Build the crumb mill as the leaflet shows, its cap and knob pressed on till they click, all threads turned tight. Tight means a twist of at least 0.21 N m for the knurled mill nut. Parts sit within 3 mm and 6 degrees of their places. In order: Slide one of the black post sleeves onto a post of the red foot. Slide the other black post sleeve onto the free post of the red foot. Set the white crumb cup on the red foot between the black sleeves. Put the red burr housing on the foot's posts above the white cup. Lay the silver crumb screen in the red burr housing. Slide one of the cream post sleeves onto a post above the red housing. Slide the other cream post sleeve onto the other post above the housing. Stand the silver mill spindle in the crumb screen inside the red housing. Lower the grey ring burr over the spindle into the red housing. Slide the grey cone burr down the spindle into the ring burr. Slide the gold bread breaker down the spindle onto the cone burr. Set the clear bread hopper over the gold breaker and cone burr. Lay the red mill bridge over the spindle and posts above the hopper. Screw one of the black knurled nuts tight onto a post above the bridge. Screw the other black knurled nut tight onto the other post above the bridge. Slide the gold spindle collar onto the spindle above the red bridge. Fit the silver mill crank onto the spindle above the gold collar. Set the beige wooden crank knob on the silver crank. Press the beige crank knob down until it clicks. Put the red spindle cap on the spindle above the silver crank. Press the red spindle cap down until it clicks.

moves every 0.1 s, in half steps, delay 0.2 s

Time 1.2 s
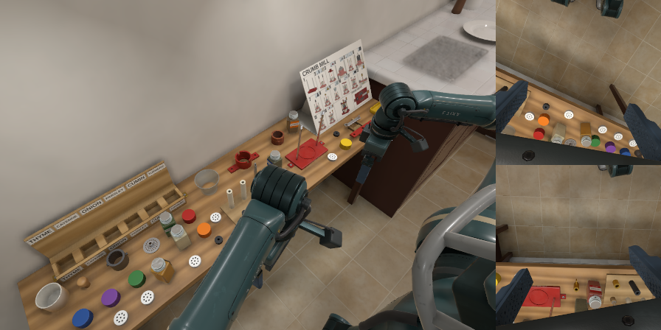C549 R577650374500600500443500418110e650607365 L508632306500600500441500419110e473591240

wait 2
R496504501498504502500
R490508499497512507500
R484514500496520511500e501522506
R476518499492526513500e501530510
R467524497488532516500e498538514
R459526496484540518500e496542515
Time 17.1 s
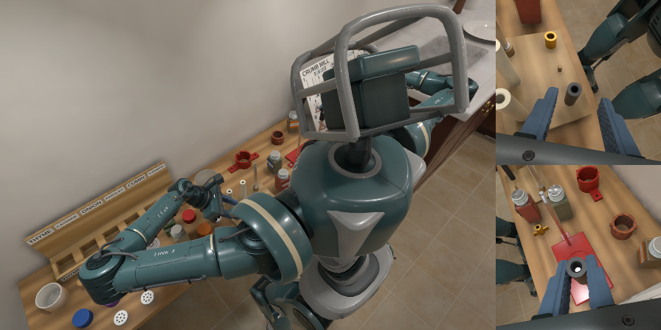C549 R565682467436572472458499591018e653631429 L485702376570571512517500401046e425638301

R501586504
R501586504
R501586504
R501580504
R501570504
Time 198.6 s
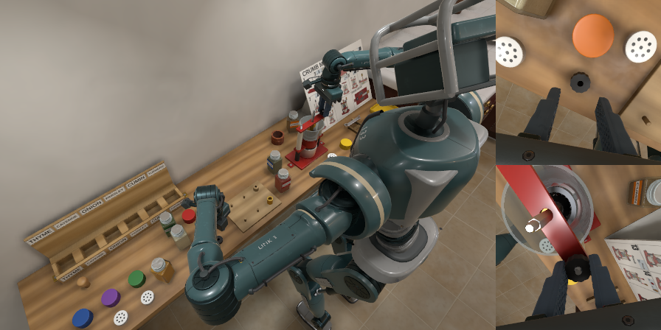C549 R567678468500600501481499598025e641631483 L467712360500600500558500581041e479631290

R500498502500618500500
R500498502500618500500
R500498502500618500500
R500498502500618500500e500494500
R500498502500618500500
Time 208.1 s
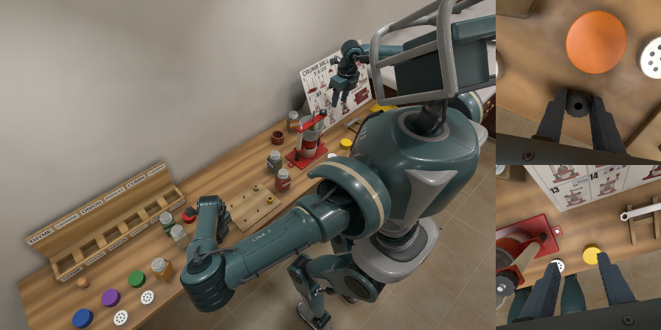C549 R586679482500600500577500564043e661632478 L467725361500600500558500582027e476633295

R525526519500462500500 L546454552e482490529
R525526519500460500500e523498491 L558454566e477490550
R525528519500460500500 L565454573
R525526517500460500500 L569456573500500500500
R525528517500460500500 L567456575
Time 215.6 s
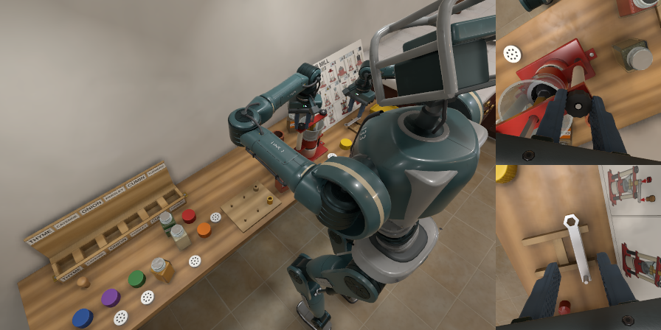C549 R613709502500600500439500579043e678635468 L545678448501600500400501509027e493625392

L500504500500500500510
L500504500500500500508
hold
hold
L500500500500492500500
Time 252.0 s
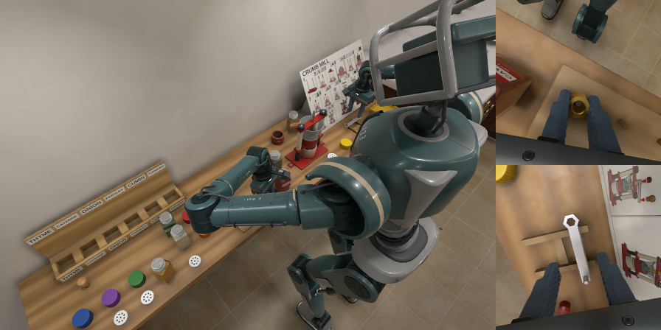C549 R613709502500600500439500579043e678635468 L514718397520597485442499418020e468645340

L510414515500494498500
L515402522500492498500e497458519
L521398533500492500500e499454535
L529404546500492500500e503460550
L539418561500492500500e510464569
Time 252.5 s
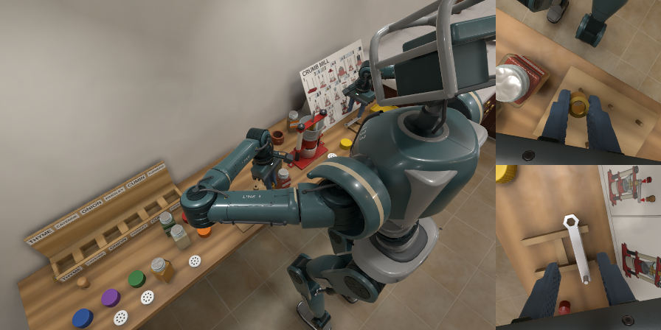C549 R613709502500600500439500579043e678635468 L516694401521597486446500416020e467636343

L547434574500492498500
L555446583500490498500
L555456587500490500500
L555460589502492500500
L558462591502492500500
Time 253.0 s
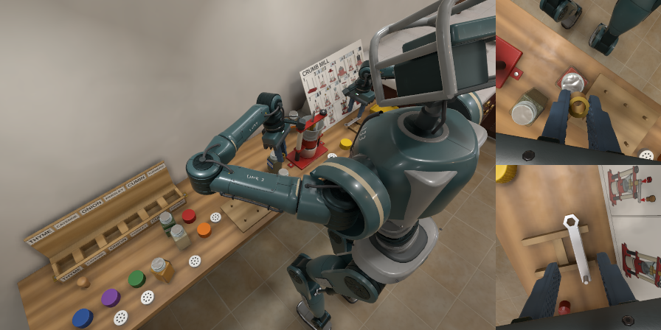C549 R613709502500600500439500579043e678636468 L529677420523597487453499412020e473628365

L557460589502492500500
L557460589502492500500
L555460589502492500500
L555460589502490500500
L550464582500492500500
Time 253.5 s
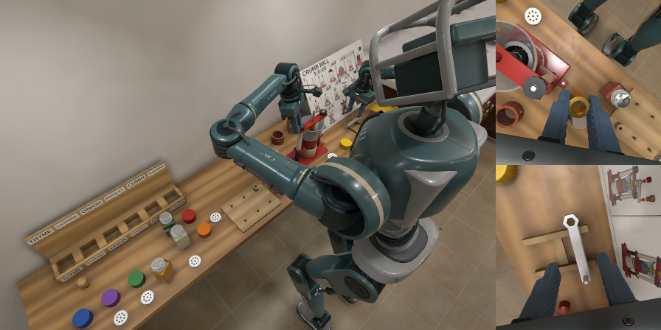C549 R613709502500600500439500579043e678636468 L544667443524596489459500409020e488623387

L542470567502494500500
L526482543502496500500
L511492519
hold
hold
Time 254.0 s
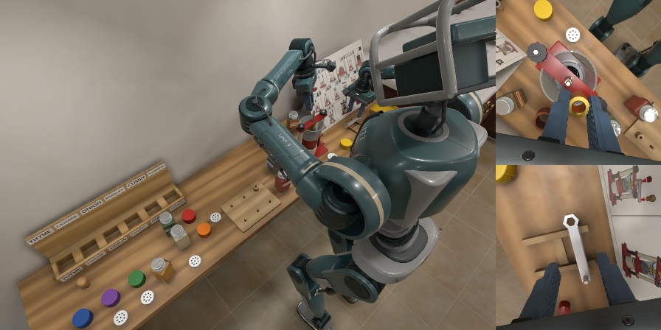C549 R613709502500600500439500579043e678636468 L553661457524596490464500407020e502619398

hold
hold
L517504504
L529510506
L527518504
L510522503
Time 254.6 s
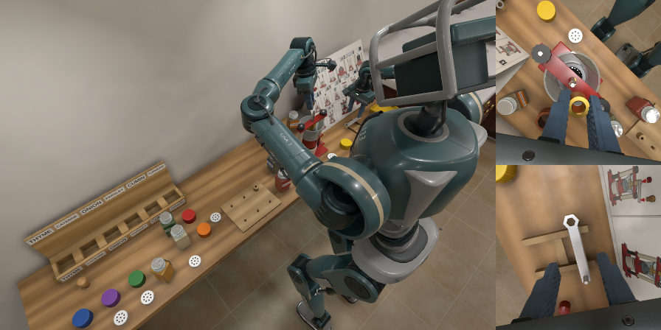C549 R613709502500600500439500579043e678636468 L555661458525596490464500407020e504619399

L502522500
L500522498
L500520500e495502497
L498522500
L498532500
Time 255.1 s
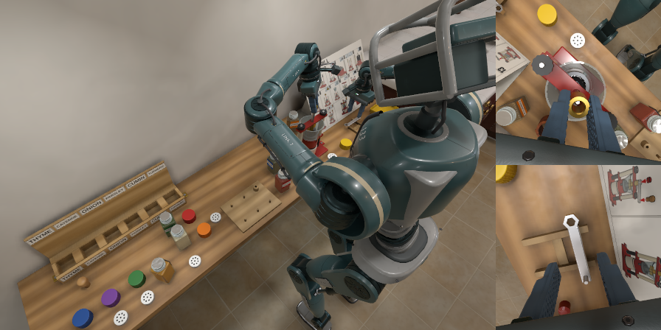C549 R613709502500600500439500579043e678636468 L558667458524596490464500407020e504622400

L500546500
L500542500
L500532500
L500516500
hold
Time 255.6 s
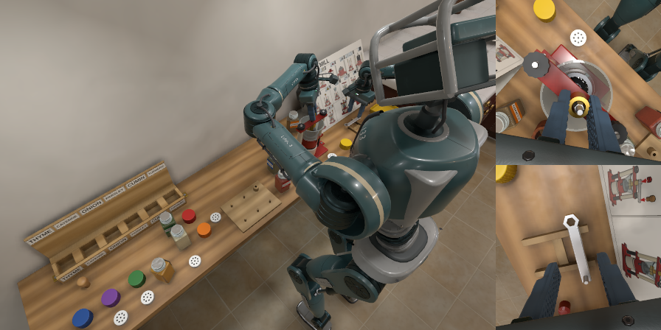C549 R613709502500600500439500579043e678635468 L558676458525596491464500407020e503626400

L500504500
hold
L500504500500500500510
hold
hold
hold
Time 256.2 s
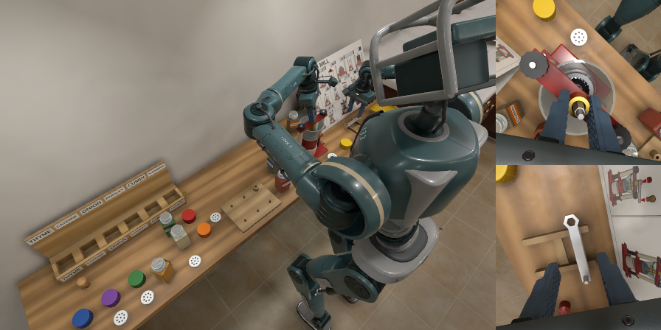C549 R613709502500600500439500579043e678635468 L558677458525596491464500407030e503627400

R500504500 L498494500
R500524500 L492472503
R502544500 L484446502500498500525
R502556500502498500500 L468440488500488500500
R500556500 L453446470500478500500
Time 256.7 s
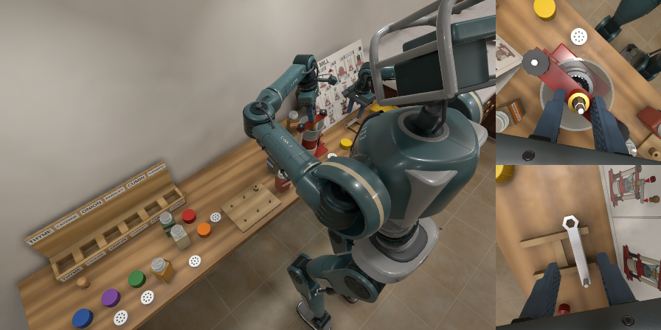C549 R613714502500600499439500579043e677637469 L556672458525596491464500407033e503624399

R498544500 L439458452500468500500
R500528500500500500466 L431466443500462500500
R500514500 L426478438498460500500
L426488436498460500500
R500500500 L424494436498460500500
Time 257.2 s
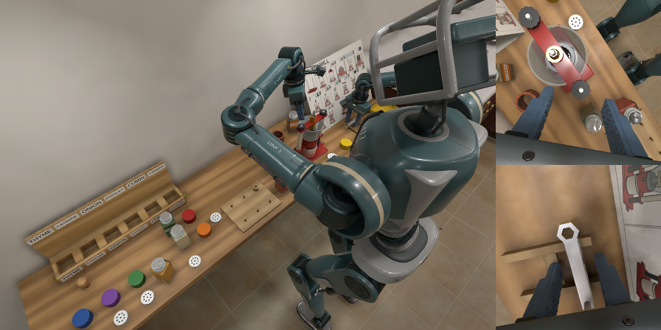C549 R613723502500600500438500578028e675640470 L540661447526597498492500400055e486619384

L424498436500460500500
L424500436500460500500
L422500437498460500500
L422500437498462500500e466496402
R498494498 L422500435500462500500
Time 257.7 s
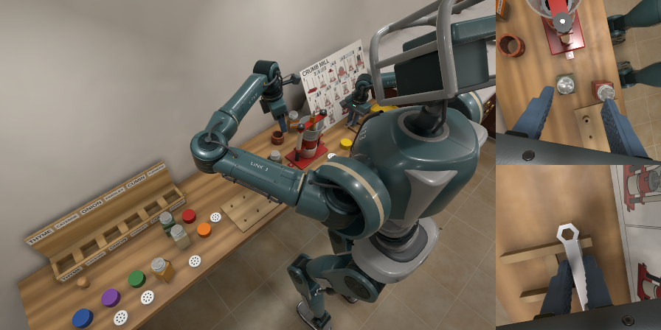C549 R613724502500600500438500578015e675640470 L520661430525597508528500404055e471619360

R491472491 L424500434500460500500
R479446483 L422500435498460500500
R468426472 L422498435498460500500
R456416464 L422500435498460500500
R454410458e489480510 L422500435500460502500
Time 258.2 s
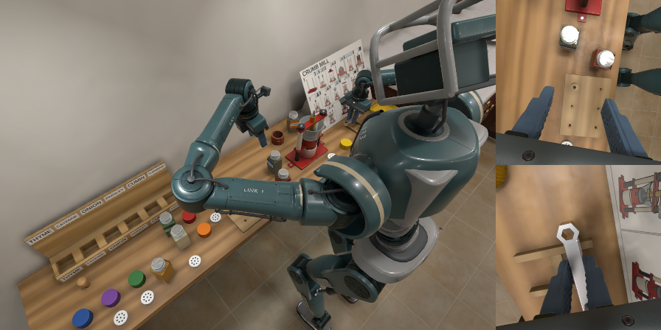C549 R609712498500600500438500578015e676637470 L497660412520596516563500423055e466621334

R452410459500498500500 L420500435500460502500
R452410459 L422498435500460500500
R452412459498498500500 L422500435498460500500
R452412459 L422500435498462500500
R452412459 L422500435500462500500
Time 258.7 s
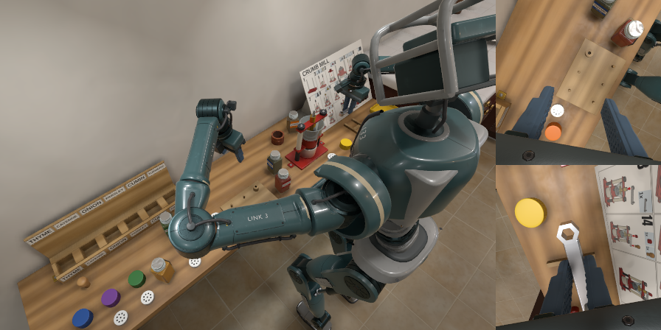C549 R598691488500600501437500578015e671633473 L479660397514597522585500447055e469624311

R450412459 L422500435500460500500
R449414455500498500500 L420500435500460500500
R442424450e437472525 L420500435498460500500e514506472
R435438445e427470523 L421500433498460500500e523506460
R426460438 L421500433500460502500
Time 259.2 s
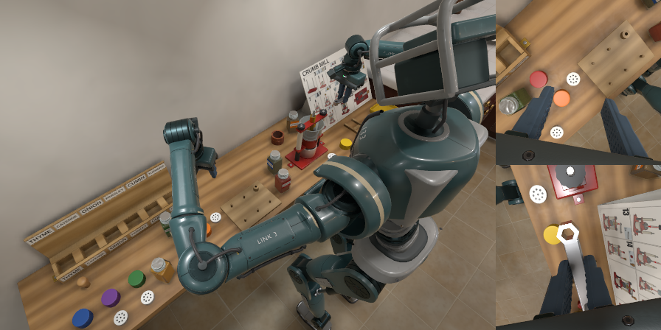C549 R583667475500600501436500577015e658628479 L456660378505597525599499484055e475626296

R424480434 L421500433500460502500
R433494441500498500500 L420500433500460500500
R449500457 L420500433500460500500
R472500476 L421500433500460502500
R491500491 L426500434498460502500
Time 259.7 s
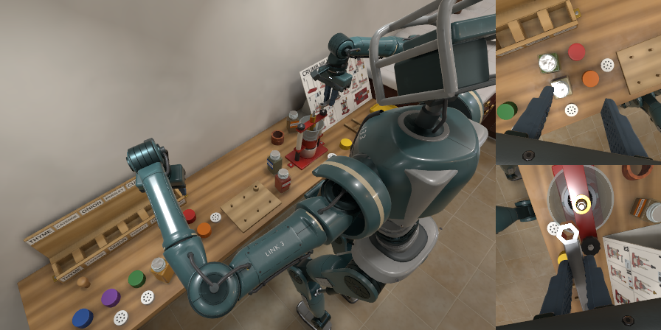C549 R567663462501600501436500577015e637625483 L437660363496597526599499517055e480627288

L437500444498466500500
L452500459500474500500
L473500478
L491500491
hold
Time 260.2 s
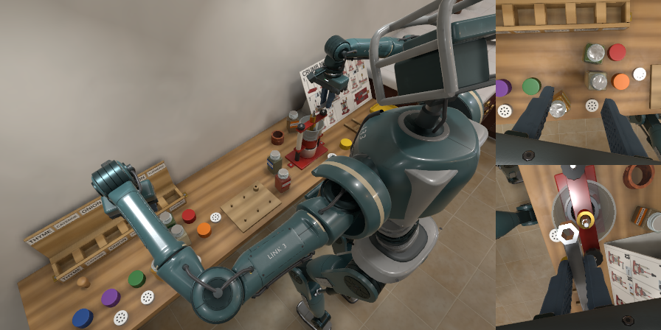C549 R566663461500600501436500577015e635625483 L422660350490597524591500542055e481627287

hold
R490504516 L500500500
R484508527500498502500
R485514522
R493520509
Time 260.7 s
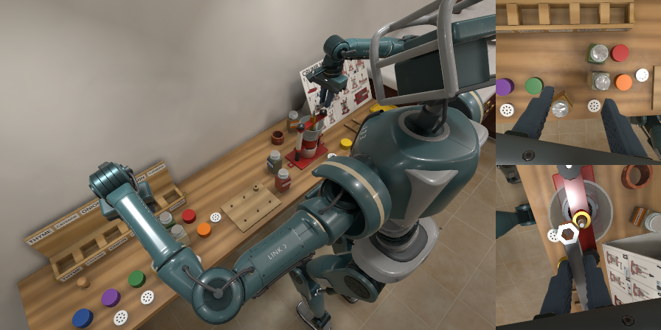C549 R564664464500600501435499576015e635625483 L422660350489597524591500541055e481627287

R498520500500500500500 L500500500500498500500
R500518500
R500516500
R500516500
R500514500
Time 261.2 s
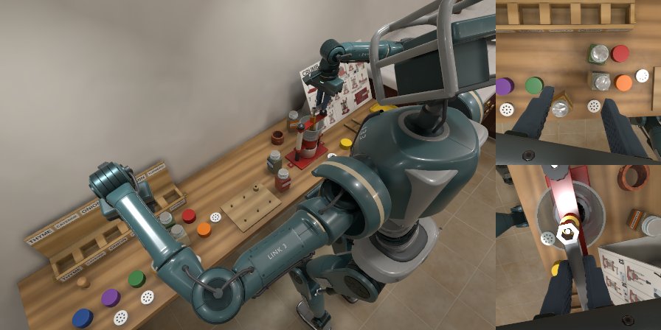C549 R563669465500600500435499576015e635628483 L422660350489597524591500542055e481627287

R500514500
R500516500
R500516500
hold
hold
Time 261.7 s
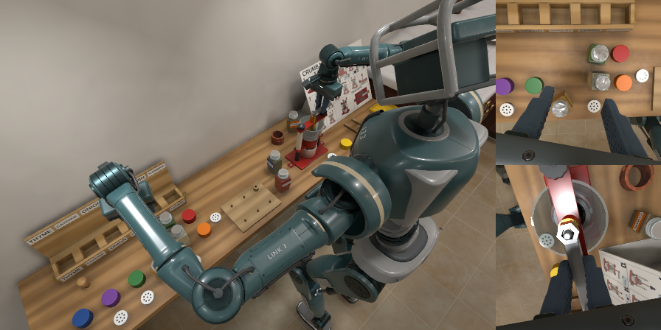C549 R563673465500600500435499576015e635630483 L422660350489597524591500542055e481627287

R500500500
hold
R500500500500500500510
R500500500500500500509
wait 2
R500496500
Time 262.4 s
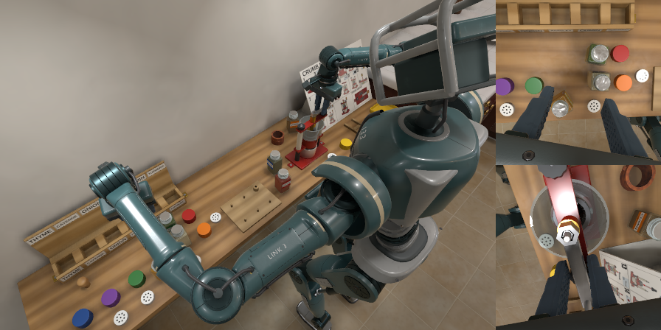C549 R563673465499600500435499576024e636630483 L422660350489597524591500542055e481627287

R500474500
R504450501500500500524
R530448510
R558460522
R585476530
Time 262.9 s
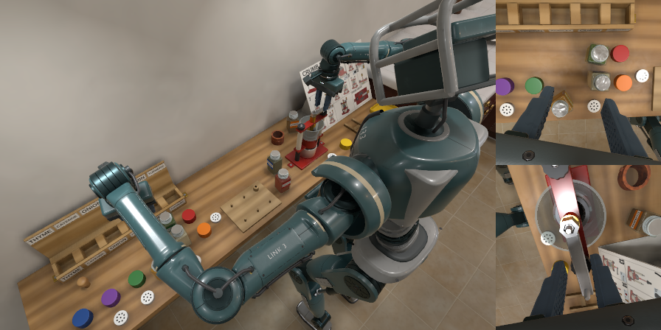C549 R567665466500600501435499576041e637627483 L422660350489597524591500542055e481627287

R598486534500502500500
R602494536
R602494538
R604494537
R602494536500502498500
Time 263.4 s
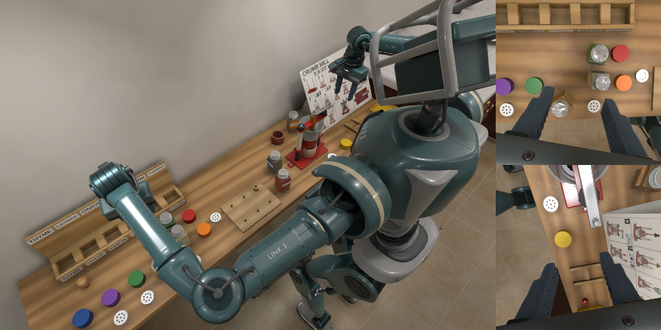C549 R593662475499600501436499577048e663627477 L422660350489597524591500542055e481627287

R585496530
R562496523
R534498513
hold
hold
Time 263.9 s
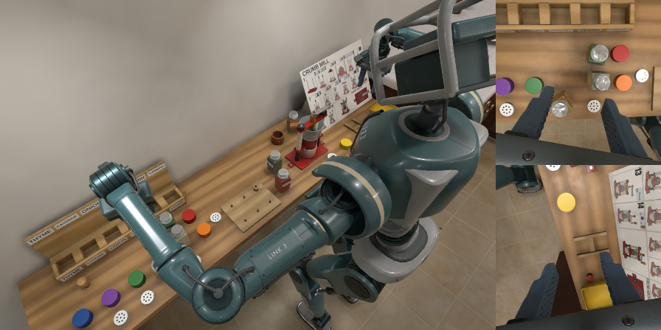C549 R609661481500600500437499577048e680627467 L422660350489597524591500542055e481627287

hold
B500502500
B501506500
L500500500 B502511500
B504517500
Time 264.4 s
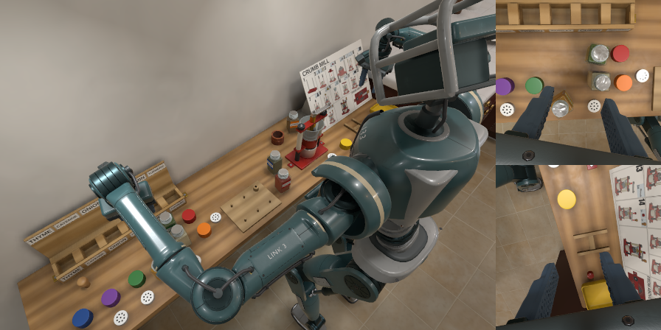C549 R609661481500600500437500577048e679627466 L421660350489597524591500542055e480627286

B505523500
B506528500
B506532500
B507535500
B507536500
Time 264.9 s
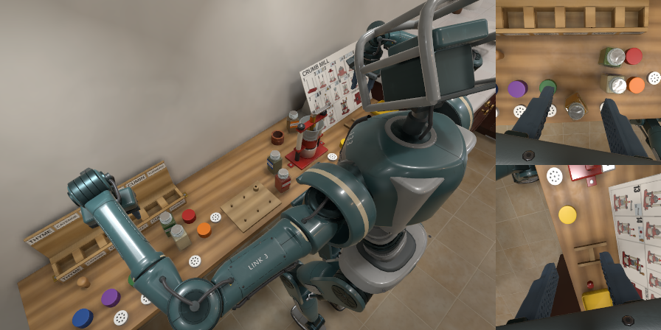C549 R597661475500600500437500577048e668627461 L410660344489597524591500542055e469627281

B507537500
B507537500
B508536500
B507533500
B506530500
